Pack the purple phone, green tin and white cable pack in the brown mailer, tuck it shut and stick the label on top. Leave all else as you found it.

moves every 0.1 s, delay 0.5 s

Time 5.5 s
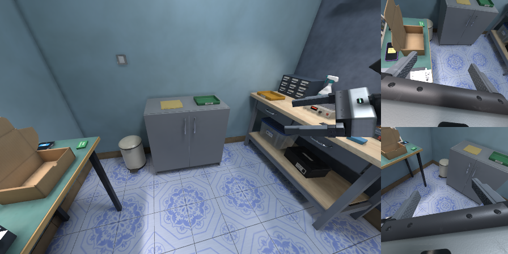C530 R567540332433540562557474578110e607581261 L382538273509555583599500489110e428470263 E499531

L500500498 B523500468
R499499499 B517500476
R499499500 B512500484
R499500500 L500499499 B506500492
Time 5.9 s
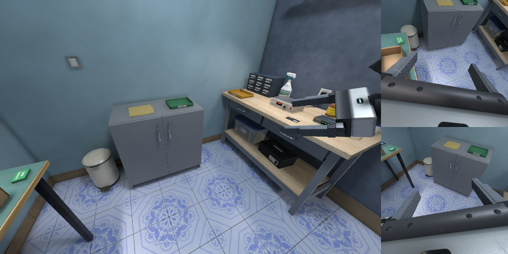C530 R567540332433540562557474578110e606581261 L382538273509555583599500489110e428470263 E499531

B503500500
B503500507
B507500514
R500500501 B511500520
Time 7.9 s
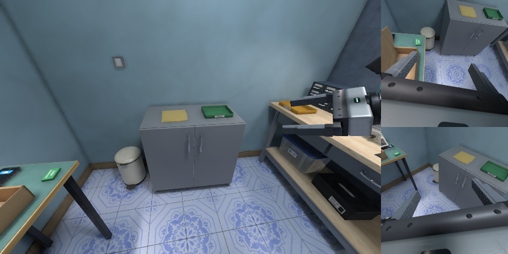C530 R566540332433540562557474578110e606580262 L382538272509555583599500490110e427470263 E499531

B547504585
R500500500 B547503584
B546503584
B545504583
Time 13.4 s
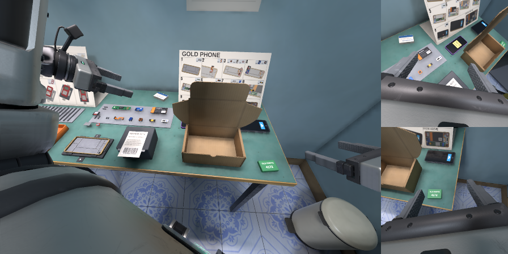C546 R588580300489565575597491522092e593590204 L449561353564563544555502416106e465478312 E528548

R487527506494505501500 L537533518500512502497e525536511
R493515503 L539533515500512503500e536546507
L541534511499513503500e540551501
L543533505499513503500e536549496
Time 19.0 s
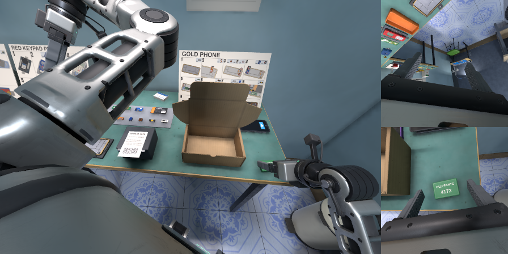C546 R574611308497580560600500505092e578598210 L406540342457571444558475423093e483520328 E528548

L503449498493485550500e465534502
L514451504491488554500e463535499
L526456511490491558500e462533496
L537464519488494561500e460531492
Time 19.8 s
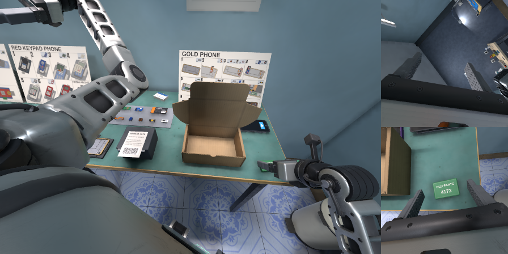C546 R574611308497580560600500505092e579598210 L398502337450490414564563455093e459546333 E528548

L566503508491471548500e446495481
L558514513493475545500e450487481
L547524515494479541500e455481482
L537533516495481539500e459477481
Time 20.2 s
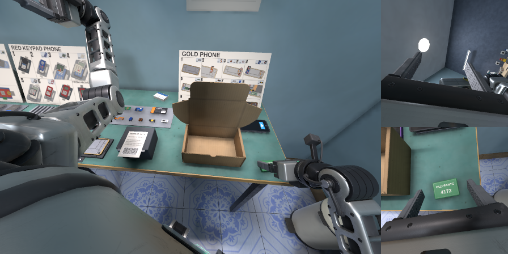C547 R574611308497580560600500505092e578598210 L420491345494441420497580441093e440558329 E528548

L527542518496482538500e463474480
L516550518497483537500e466472478
L506554516497484536500e470471479
L496555513497486534500e474471478
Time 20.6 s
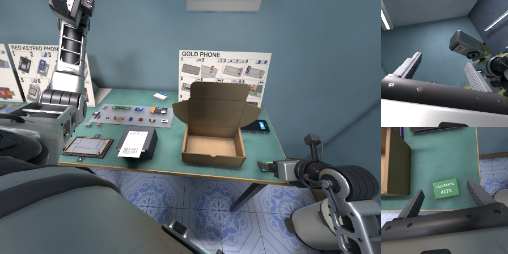C546 R574611308497580560600500505092e579598210 L446493349563452438472560425093e418557322 E528548

L487554510498488532500e479473480
L479551507498489530500e482473481
L474546504497490528500e485474482
L471540501497492525500
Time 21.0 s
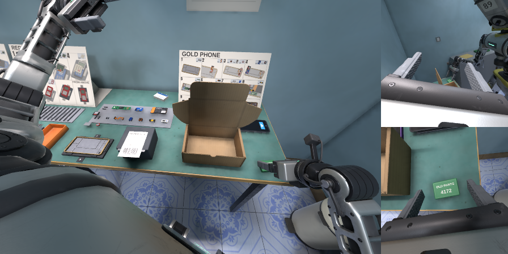C546 R574611308497580560600500505092e578598210 L456513357592494460465536414093e402546313 E528548

L470534499498493521500
L471527497498494518500
L474520496497495515500e495486489
L478514496498496511500e497489493
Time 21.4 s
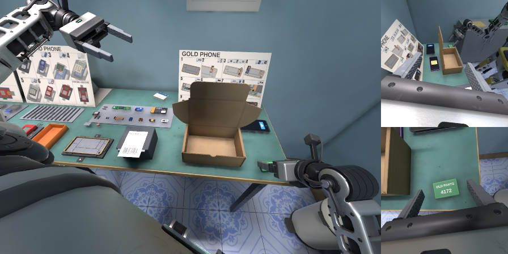C546 R574611308497580560600500505092e578598210 L450536361590536477469517407093e392534305 E528548

L483510497498497508500e498490493
L489507497499498506500e499493497
L494503499500499503500
hold
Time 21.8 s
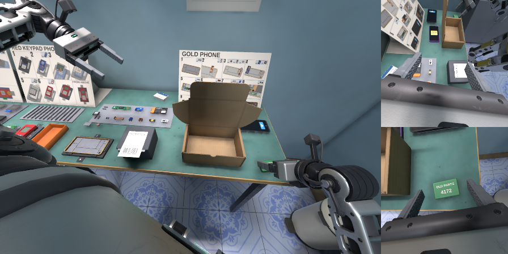C546 R574611308497580560600500505092e578598210 L437550360577561483475505403093e388524298 E528548

L499500500
hold
hold
L511508503
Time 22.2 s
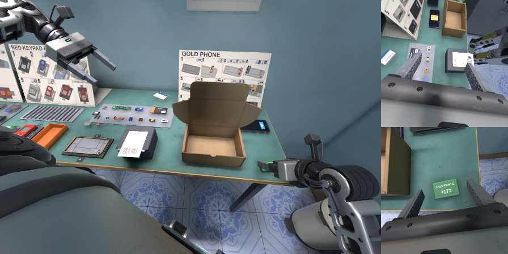C546 R574610308497580560600500505092e579598210 L431553359571569485479500402093e387519296 E528548

L524517506
L535526508
L540531509
L543533509
L544533510500500499500
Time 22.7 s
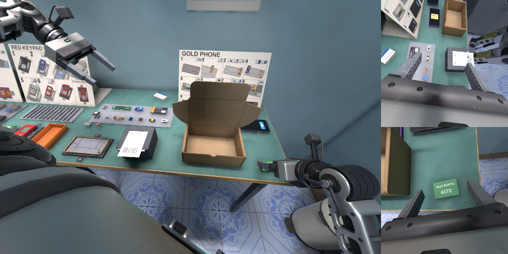C546 R574610308497580560600500505092e579598210 L430554359570569485479500402093e387519295 E528548

L544532511
L543533510500500499497e520533520
L543533509e522529519
L544532509500500500500
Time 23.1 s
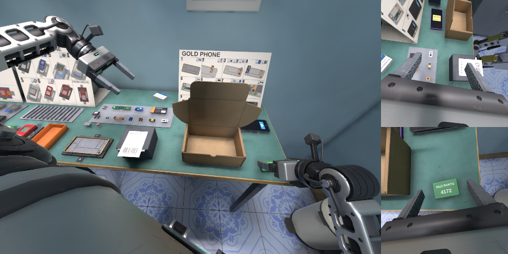C546 R574610308497580560600500505092e579598210 L446566362570569485479500402093e389527300 E528548

L545531508
L546529505
L547528502
L548526500
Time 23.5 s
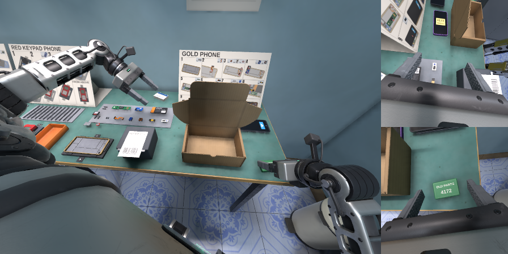C546 R574611308497580560600500505092e579598210 L465581366571568484478500402090e396543308 E528548

L549524497
L550522495
L550521494
L549520493
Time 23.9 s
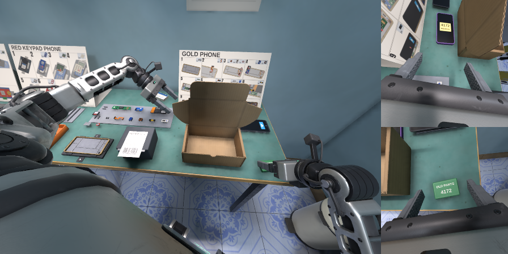C546 R574611308497580560600500505092e578598210 L485594369571568484478499402090e407555315 E528548

L540517494
L529512496
L515506498
hold
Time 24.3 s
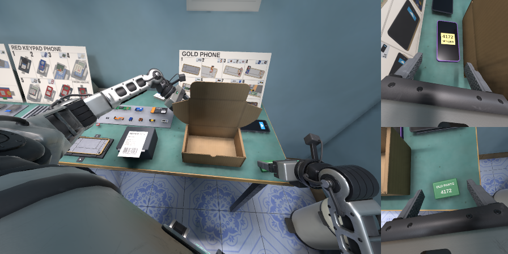C546 R574611308497580560600500505092e579598210 L507604367571568484478499402090e420563320 E528548

hold
hold
hold
L500500500e497492504
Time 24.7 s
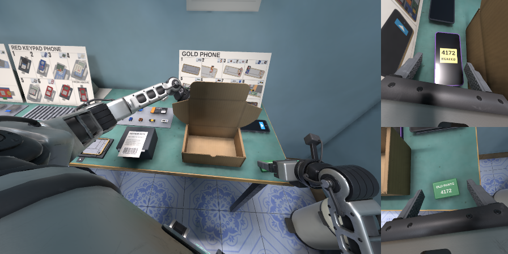C546 R574611308497580560600500505092e578598210 L523611365571568484478500402090e432568322 E528548

Le495484508
Le495481509
Le496481508
Le497482508
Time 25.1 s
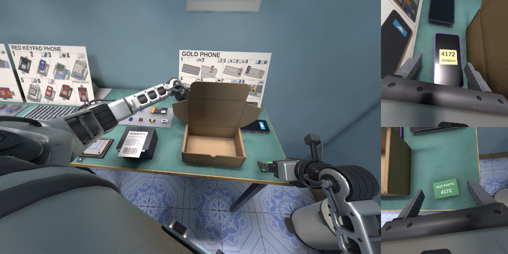C546 R574611308497580560600500505092e578598210 L523611365571569484478500402090e433568322 E528548

Le498482508
Le499482507
Le501482507
Le501483506
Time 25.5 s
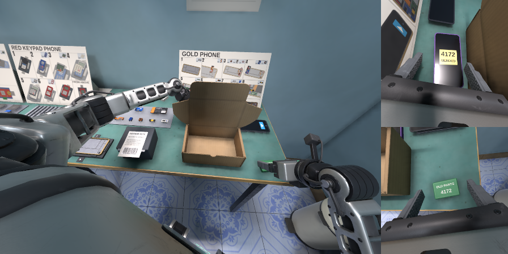C546 R574611308497580560600500505092e578598210 L523611364571569484478500402090e432563325 E528548

Le502484506
Le503484506
Le503482505
Le506484506
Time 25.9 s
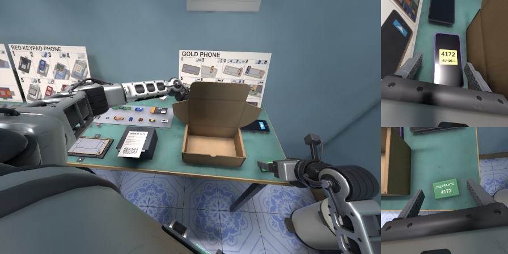C546 R574611308497580560600500505092e579598210 L523611364571568484478500402090e431555328 E528548

L500500500
hold
hold
L510504495500501500500e509500503
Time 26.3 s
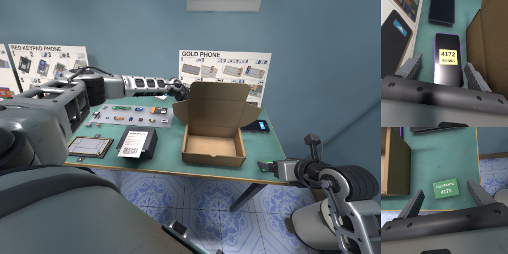C546 R574611308497580560600500505092e579598210 L523611365571568484478500402090e432548330 E528548

L519508490500502499500
L520511491
R500501501 L514513494500501500500
R499509503 L508514497
R498517506 L504513499500500500493
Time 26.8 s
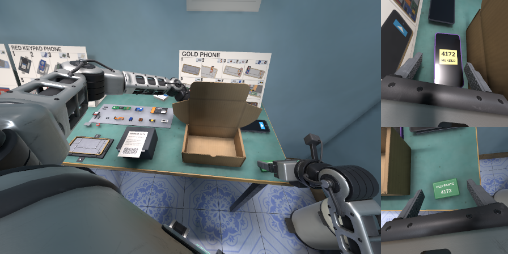C546 R574611308497580560600500505092e578598210 L523611365571568484478500402090e433544332 E528548

R498518507 L502508502500496500500
R499516506 L501503505500493500500
R500510503 L500500504500495500500
hold
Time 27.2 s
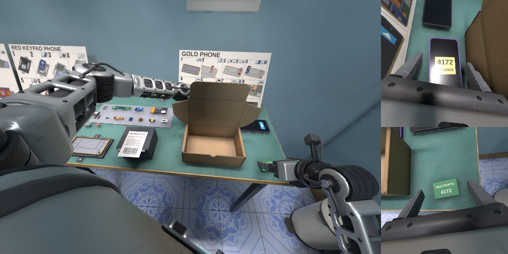C546 R574611308497580560600500505092e579598210 L530615361571568482476500403090e439546333 E528548

hold
R500499500500500500462 L500500500500500500481
hold
hold
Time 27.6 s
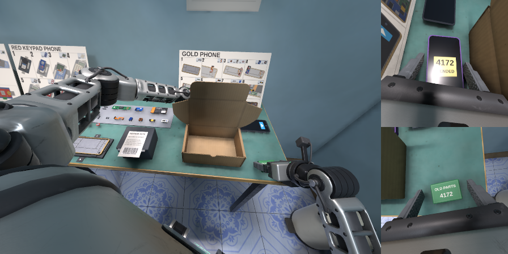C546 R574618311497580560600500505092e577599210 L531619362572568486481500402083e440548332 E528548

hold
R500499500 L499499500
R500490499e498500503 L495490502
R500478497 L489478504
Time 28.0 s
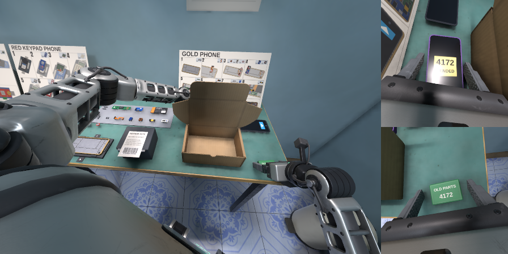C546 R574619311497580560600500505084e577599210 L531619362572568487482500402079e440548332 E528548

R500466495 L483465507
R501459494 L480459508
R501462495 L481461508
R500469496 L485468506
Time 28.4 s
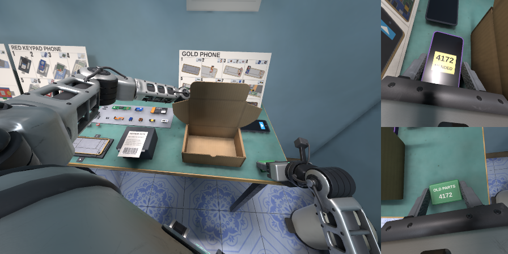C546 R574618311497580560600500505063e577599210 L531619362572568487482499402074e439548332 E528548

R500482498e509495508 L491482503
L497493501
R500500500
hold
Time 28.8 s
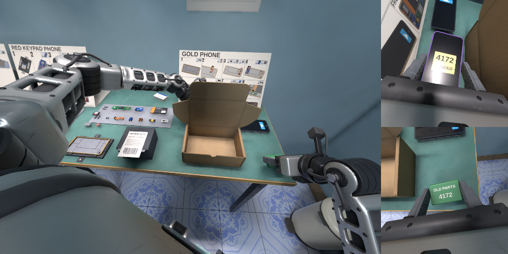C546 R574603309497580560600500505063e579598214 L524604365572568487483500401074e432540332 E528548

L500498500
R499500502500496500500 L501486501e499489500
R497500505500491500500 L502471502501499500500
R496499506500487500500 L502457502
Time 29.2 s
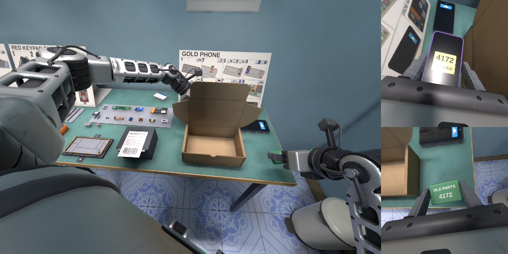C546 R574597308497580560600500505063e582596217 L520597367572568487483500402074e427536331 E528548

R495500507500484500500 L502449501500499499500
R494499508500483500500 L503444500
R493499508500483500500 L504445496501499499500
R494499508500482500500 L504446491
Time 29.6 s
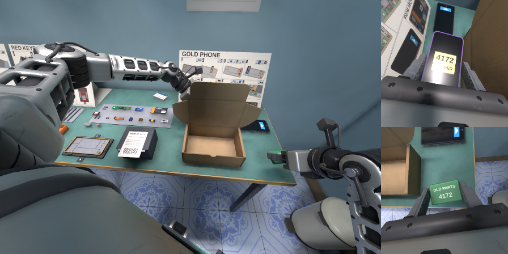C546 R574597309495580560600500509063e583596217 L521593367572568487483500401074e427535331 E528548

R494499507500482500500 L504448484501499500500e493476493
R495499507500483500500 L504454475501498500500e490476491
R495499507500483500500 L503461464e486481489
R494499507501482500500 L501475455500499500500e483487488
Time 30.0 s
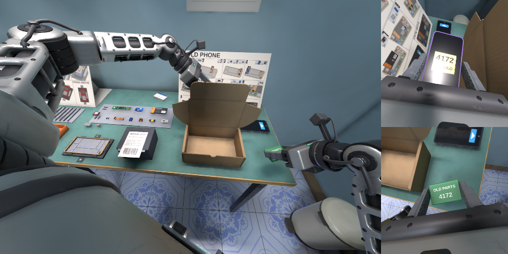C546 R571597312481580557595500532063e587593220 L522571367573568489484501401074e425526330 E528548

R494500507500483500500 L500491450500499500500e483492488
R495499507500483500500 L500509450500499501500
R495499507500483500500 L499523453499499502500
R494500507500483500500 L500535462
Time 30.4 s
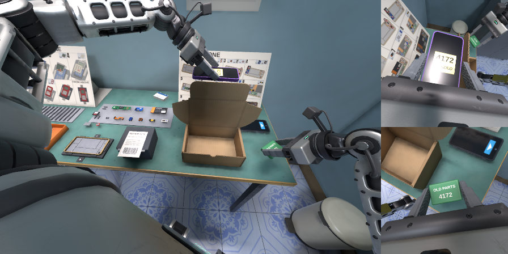C546 R569596315466580549583500556063e590589225 L523550358573568492487503401074e421515327 E528548

R495499507500483500500 L501544472499500501500
R496499506500483500500e497490519 L503551482499500502500e508506507
R496499506500483500500 L505553490499500502500e513506510
R496500505500486500500 L506554497e517510512
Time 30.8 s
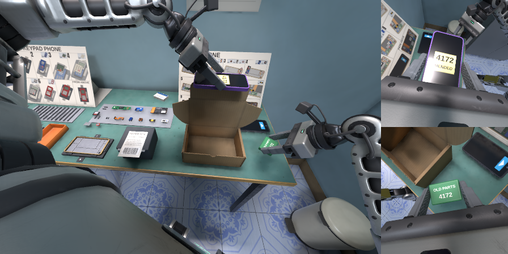C546 R567596318454580539565500576063e592585232 L523549337572569494489503401074e414511323 E528548

R497500503500491500500 L506554502499500501500e518519513
R499500501500495500500 L506553504e518525513
L506551505500500501500
L503549505e517525509
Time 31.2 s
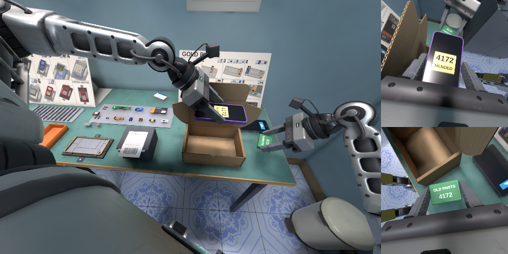C546 R564596321446580526543500590063e592581240 L524569326571570493489501401074e414514323 E528548

L501546505e511528506
L500540505e507529502
L500534503e504528500
L500525502e505519500
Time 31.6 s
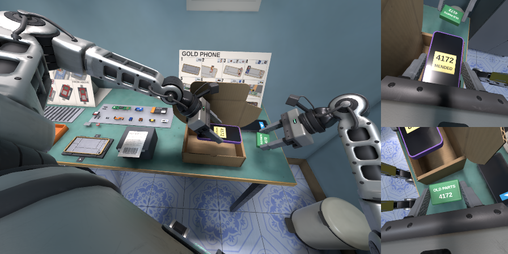C546 R563596322443580519531500595063e591578245 L527592327570571492489500401074e422522329 E528548

R500501500 L499520501e504513500
L500510501
L499503500500500501500
hold
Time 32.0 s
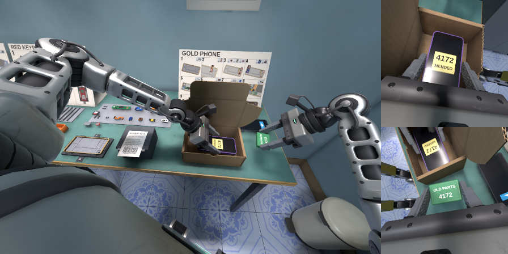C547 R563596322443580519531500595063e591578245 L528611328569572492489500401074e428533331 E528548

hold
L499502501500500501512
hold
hold
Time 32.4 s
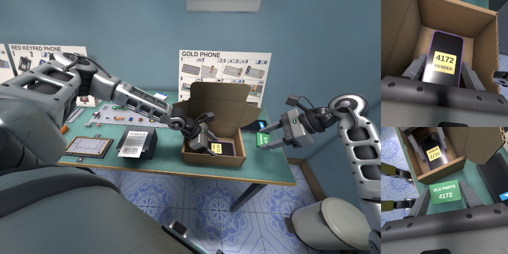C546 R564596323443580519531500595063e591578245 L528618329570571492489500401074e429539331 E528548

hold
hold
hold
R493500501500499500500 L499493500
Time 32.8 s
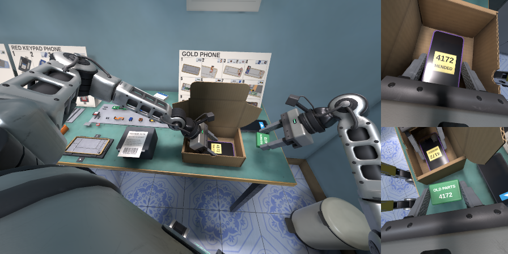C546 R564596323443580519531500595063e591578245 L528618329570571492489500401074e429539331 E528548

R482500502500498500500 L495481500
R468499504500496500500 L490467501
R457499505499495500500 L487457502
R452499505499495500500 L480457501500499501500
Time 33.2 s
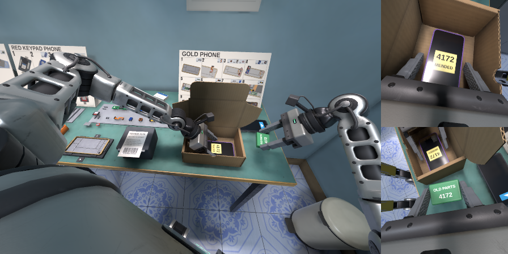C546 R564596323443580519531500595063e591578245 L528619329570571492489500401086e429539331 E528548

R450500505500494500500 L470465498499495501500
R450500506501494501500e474502515 L460478498499491501503
R450500506501495501500e472502515 L452493499498488501500
R450502506500495500500e473499515 L449502503498486502500
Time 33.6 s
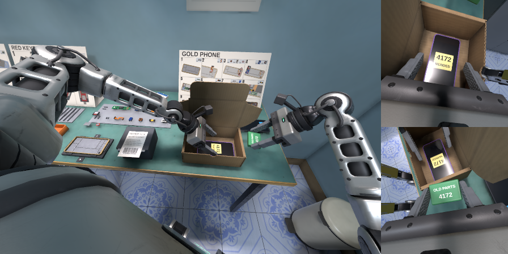C546 R553596324442580516527500596063e589578247 L525608329569572493490500401086e425536330 E528548

R451504506500495499500e473497515 L448505508498484502500
R458511506501496500500 L450505515498484502505
R470524505501497500500 L453507524498483503500
R482533504 L459507533499483503503
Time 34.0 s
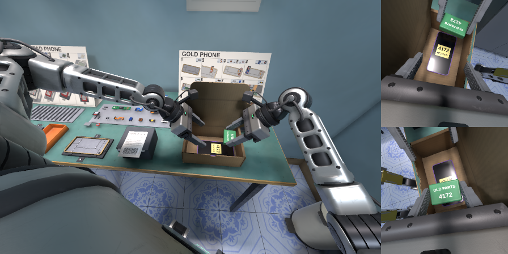C546 R532596327440580511519501598063e579579254 L510595329569573499499499400089e408530321 E528548

R491534504 L465508540499483502500
R497529502 L471508546500484502503
R500522501 L477508550500486502500
R501514500 L482508551500487501500
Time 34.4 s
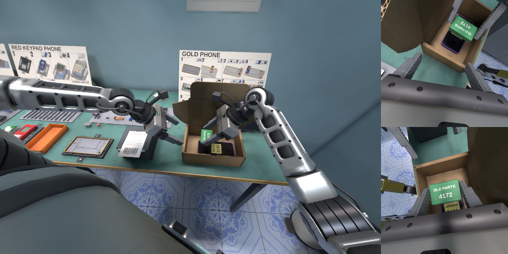C546 R512600330440580507512500599063e568578261 L488597334565575513523496403094e391532303 E528548

L485509552501488501500
L487509552502488501504
R500501500 L489508553502489500500e519497526
Re497501500 L489507553502489500500e522496526
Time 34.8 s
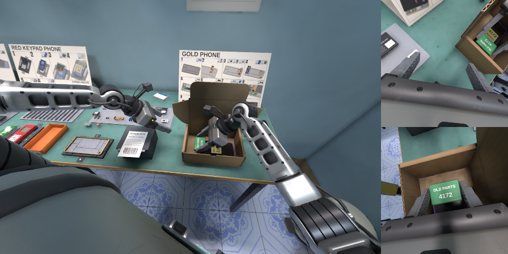C546 R509613331440580507511500599063e564580260 L474601353558577527546497411100e387532297 E528548

L489507553502489500500
L488508553502489500500
L488508553502489500500
L487508552502488499500
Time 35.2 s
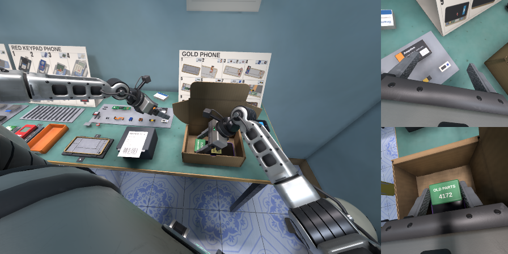C546 R509615331440580507511500599063e563581259 L468605375551577538561498421104e393532306 E528548

L486508552503488499500
L487507546503490500500
L490505536502492500500
L494503523501495500500
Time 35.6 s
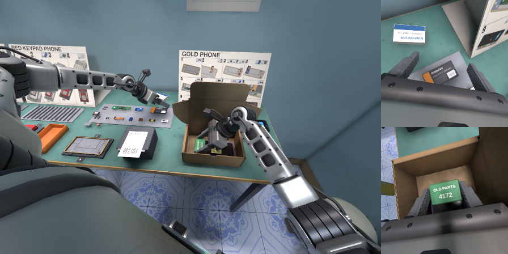C546 R509615331440580507511500599063e563581259 L463608398545576547573499432104e403532317 E528548

hold
L499501502500499500500
hold
hold
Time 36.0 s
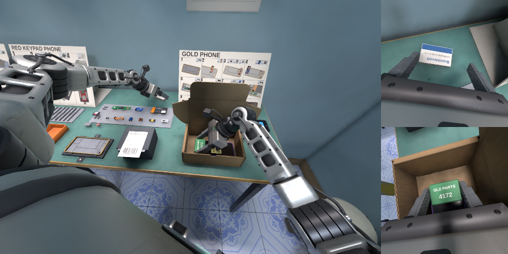C546 R509615331440580507511500599063e563581259 L458611419538574556583500444104e415538325 E528548

R500501500500500500512 L502508504
R501499500 L503515507501500500500
R504488500 L503518506
R509473500 L502515504500500500465
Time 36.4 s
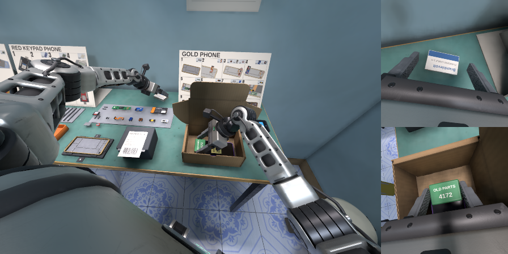C546 R509615331440580507511500599063e563581259 L456611423536573558585500447104e420541328 E528548

R514461499 L502509502
R519455497500500500495 L501501501
R526455496e517489504 L499489500
R533459494500500501488e518491501 L498478498
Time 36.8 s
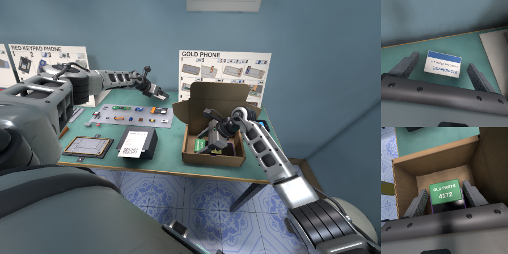C546 R509615331440580506511501599075e563581259 L457616425536573558585500447104e423545328 E528548

R538464495e523489499 L497466496
R541467496501500501491e531483499 L497459494
R542467500501500502500e535475499 L497461495
R542468505500501502489e531471501 L498469496
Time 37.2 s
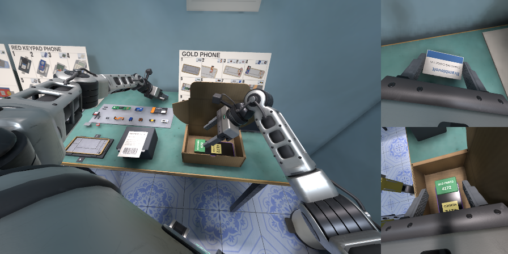C546 R516598330440580507512500599070e568578260 L458618425536573558585500447076e427548329 E528548

R541470511e525467505 L499483498
R541473517500500501495e518465508
R542483523500499501500e508465512 L500500500
R540494527499499501500
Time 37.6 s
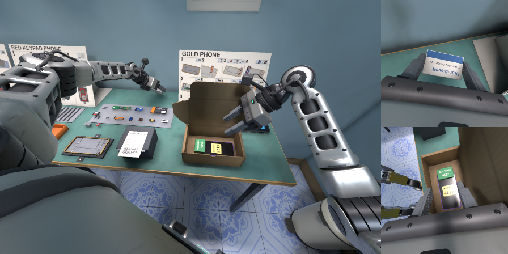C546 R533582328439579508512499599052e579572260 L457603424536573558585500447076e419538328 E528548

R532502524499499501500 L500500500
R523506518
R512505509
R504503503
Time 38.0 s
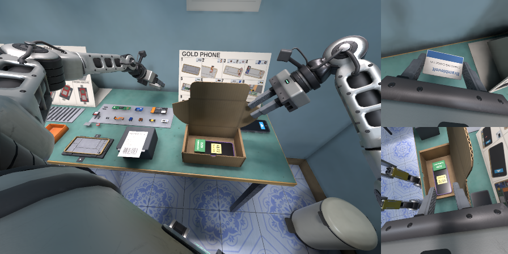C546 R551569333437577509513499599036e590558262 L456597423536573558585500447076e416533326 E528548

hold
hold
R499501500500499500500
R500500500
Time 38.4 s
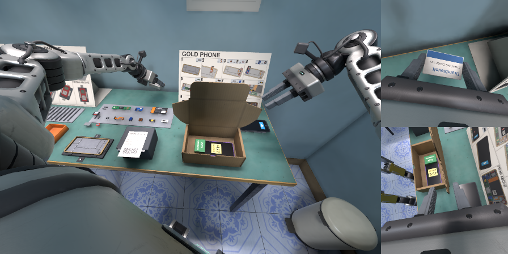C546 R564570342436576507511501599036e588545268 L456597423536573558585500447076e416533326 E528548

R500500500500500500500 L502499492500502500500
R500500500 L505498479499505501500
L508497465498508501500
L512497454497511501500
